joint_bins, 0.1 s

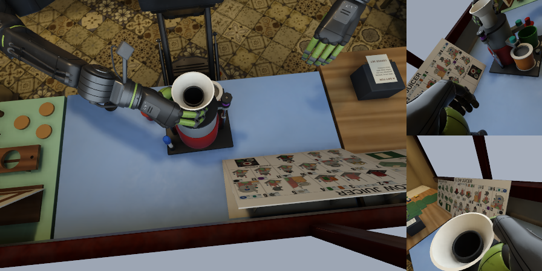R joints 101 44 -103 100 135 -30 22, 478 -2 1018, -38 70 -61, 88 47 -1, 57, tips 15 11 124, 24 82 125, 6 84 125, -10 43 56, -22 42 51. L joints 87 93 -68 121 107 -70 -11, 366 340 1012, 0 0 -100, -76 65 0, 39, tips 15 -20 125, 21 -73 126, 4 -74 125, -12 -74 121, -28 -76 109. Torso joints 355. Base. Camera 722 1 1513, -29 2 -96, 13 99 -2

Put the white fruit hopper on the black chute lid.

128 130 131 126 129 124 126 195 128 122 128 128 134 128 128 134 128 128 128 131 128 126 131 128 128 128 128 128 128 128 103 128 128 128 128 128 128 128 128 128 128 128 128 128 128 128 128 128 128 128
